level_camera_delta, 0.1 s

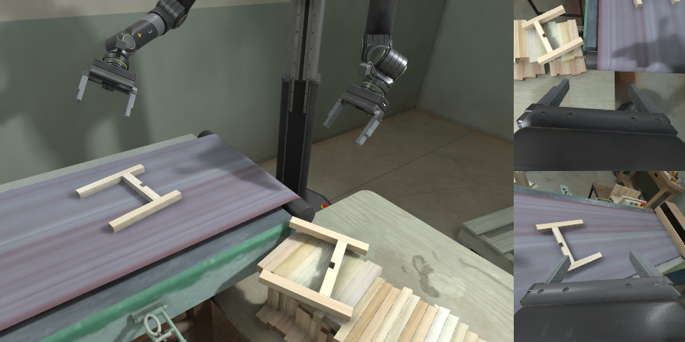R -398 358 865, -5 56 -83, -84 -47 -27, 110. L 243 403 835, -53 77 -35, -54 1 84, 110. Camera 797, 1 54 84, 100 -2 0

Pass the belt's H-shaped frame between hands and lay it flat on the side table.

R495498474518488498500 L500500500500500500500
